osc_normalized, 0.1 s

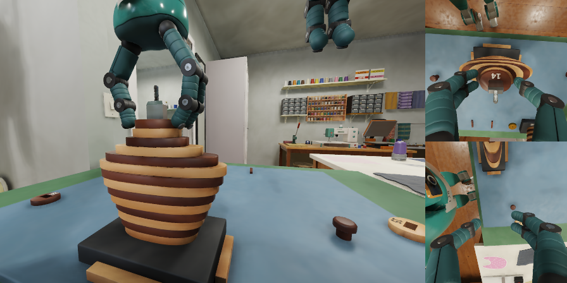R 326 -120 1137, 1 -1 -100, 96 -27 1, 52, tips 0 -35 145, 12 34 146, -12 34 146. L 376 73 1050, 0 0 -100, 26 97 0, 62, tips 0 40 145, 12 -39 146, -12 -39 147. Base. Head 0 5. Camera 195 0 1034, 100 0 -9, 0 -100 0

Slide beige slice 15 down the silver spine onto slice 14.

[0.039, -0.092, -0.091, 0.006, 0.000, -0.097, 0.09, 0.000, 0.000, 0.000, 0.000, 0.000, 0.000, 0.000, 0.000, 0.000, -0.071, 0.035, 0.053, 0.000, 0.001, -0.013, 0.01, 0.000, 0.000, 0.000, 0.000, 0.000, 0.000, 0.000, 0.000, 0.000, 0.000, 0.000, 0.000, 0.000, 0.000]
